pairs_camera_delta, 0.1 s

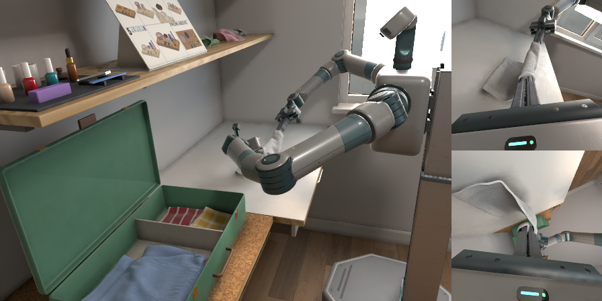R 256 -78 1710, -44 71 -54, 60 -22 -77, 3. L 146 1 1539, 46 7 88, 84 -37 -41, 3. Base. Camera 738, -7 -92 -38

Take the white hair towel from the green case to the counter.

R: position x=+6 y=+7 z=+1 rotation rx=+1.0 ry=+0.0 rz=-0.3 grip=-3 | L: position x=+4 y=+7 z=-1 rotation rx=-0.9 ry=+0.5 rz=+0.6 grip=-3 | base forward=+0 left=+0 turn_left=+0.0
